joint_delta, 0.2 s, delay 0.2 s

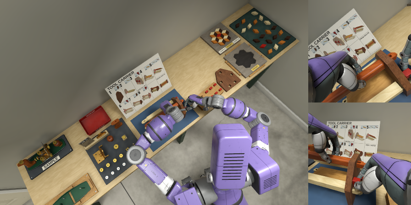R joints 82 45 -46 111 64 -62 52, 545 -58 125, -8 55 -83, 98 20 4, 0, tips 16 36 124, 16 59 125, 7 45 63, -10 44 56. L joints 125 32 -88 105 61 -89 82, 562 66 156, -4 -1 -100, -99 -16 4, 18, tips 17 -34 125, 22 -68 125, 3 -67 124, -10 -40 66. Torso joints 387. Base. Camera 185 222 1349, 36 -7 -93, -38 -92 -8

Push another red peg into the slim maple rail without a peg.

R501501501506496495508499t503530486i506468483m500500500r500500500 L501500501500501499500485t502472488i499514496m501513494r500500499 B500500500
